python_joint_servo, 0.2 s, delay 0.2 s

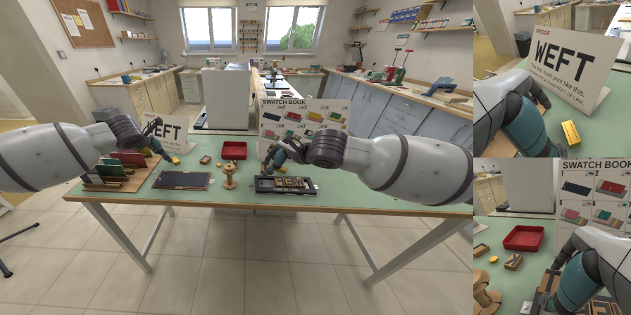R joints 100 67 -74 127 46 -57 96, 703 -187 83, 17 50 -85, 96 -28 3, 27, tips 22 25 153, 22 90 154, 9 56 78. L joints 112 54 -84 103 46 -66 100, 864 247 67, 25 -34 -91, -82 -57 -1, 49, tips 21 -10 153, 21 -105 155, 9 -54 93. Torso joints 391. Camera 237 -11 477, 80 -10 -59, -12 -99 0
right.servo_j([1.748, 1.175, -1.297, 2.215, 0.804, -0.988, 1.670])
right.gripper.move(0.027)
right.move_thumb(0.022, 0.025, 0.153)
right.move_index(0.022, 0.090, 0.154)
right.move_middle(0.009, 0.056, 0.078)
left.servo_j([1.946, 0.951, -1.473, 1.801, 0.809, -1.144, 1.754])
left.gripper.move(0.049)
left.move_thumb(0.021, -0.010, 0.153)
left.move_index(0.021, -0.105, 0.155)
left.move_middle(0.009, -0.054, 0.093)
torso.move(0.391)

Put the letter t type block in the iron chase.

right.servo_j([1.716, 1.264, -1.304, 2.223, 0.912, -0.842, 1.531])
right.gripper.move(0.012)
right.move_thumb(0.023, 0.044, 0.149)
right.move_index(0.024, 0.072, 0.150)
left.servo_j([1.947, 0.949, -1.472, 1.797, 0.818, -1.148, 1.752])
left.move_thumb(0.021, -0.011, 0.153)
